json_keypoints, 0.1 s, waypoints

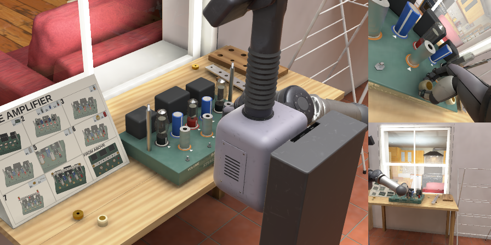R 383 -349 76, 2 -1 -100, 94 -35 2, 20, tips 12 21 104, 20 53 105, 6 55 105, -9 36 47. Base. Camera -538 877 1080, 57 -62 -54, -73 -68 2
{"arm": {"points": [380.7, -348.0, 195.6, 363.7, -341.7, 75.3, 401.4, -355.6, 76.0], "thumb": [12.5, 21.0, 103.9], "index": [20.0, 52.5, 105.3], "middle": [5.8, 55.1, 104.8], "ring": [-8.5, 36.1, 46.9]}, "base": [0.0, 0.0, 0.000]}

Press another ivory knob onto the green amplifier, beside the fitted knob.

{"arm": {"points": [380.4, -347.5, 193.3, 368.9, -344.5, 73.2, 392.8, -353.3, 73.4], "thumb": [13.9, 29.0, 101.9], "index": [19.5, 48.5, 104.8], "middle": [5.3, 50.6, 103.8], "ring": [-8.5, 36.1, 46.8]}, "base": [0.0, -0.1, 0.000]}
